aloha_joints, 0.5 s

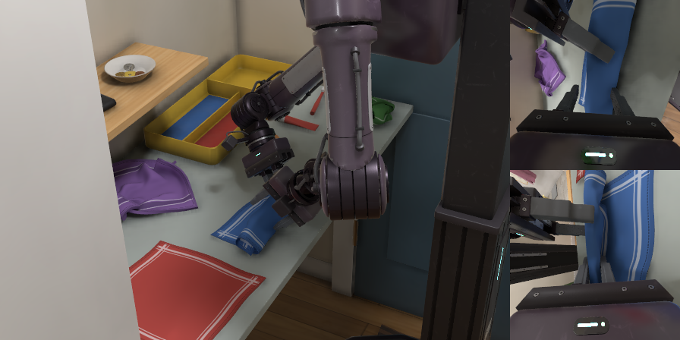R joints 22 -8 12 26 -80 -79 -9, 292 -15 32, -60 43 -68, 75 -1 -67, 18. L joints -17 25 -63 92 42 -24 -60, 291 54 44, 67 -14 -73, -73 0 -68, 60. Torso joints 886. Base. Camera -323 1167 995, 42 -72 -55, -88 -48 -3
[-0.297, 0.429, -1.103, 1.598, 0.741, -0.425, -1.046, 0.55, 0.380, -0.133, 0.206, 0.453, -1.389, -1.371, -0.154, 0.16, 0.886, 0.000, 0.000, 0.000]

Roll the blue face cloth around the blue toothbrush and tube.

[-0.282, 0.415, -1.096, 1.563, 0.722, -0.411, -1.030, 0.55, 0.393, -0.133, 0.208, 0.428, -1.380, -1.373, -0.169, 0.13, 0.886, 0.000, 0.000, 0.000]
